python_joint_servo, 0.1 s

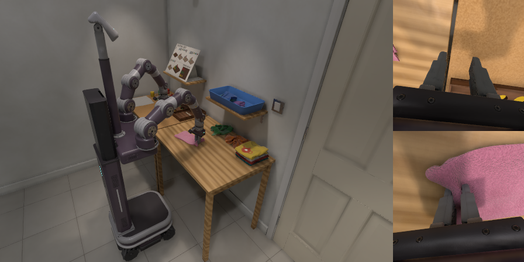R joints -16 63 2 83 9 32 -12, 514 -39 17, -2 8 -100, -36 93 8, 14. L joints 24 25 21 97 0 37 -25, 422 350 151, 0 0 -100, 0 100 0, 39. Torso joints 679. Base. Camera -288 -1237 951, 48 72 -50, 84 -54 2
right.servo_j([-0.281, 1.103, 0.028, 1.443, 0.149, 0.564, -0.215])
right.gripper.move(0.014)
left.servo_j([0.420, 0.431, 0.373, 1.693, 0.006, 0.645, -0.429])
left.gripper.move(0.039)
torso.move(0.679)
base.move(0.000, 0.000, 0.000)

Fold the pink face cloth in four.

right.servo_j([-0.284, 1.111, 0.030, 1.440, 0.147, 0.559, -0.212])
right.gripper.move(0.013)
left.servo_j([0.420, 0.432, 0.373, 1.692, 0.006, 0.647, -0.428])
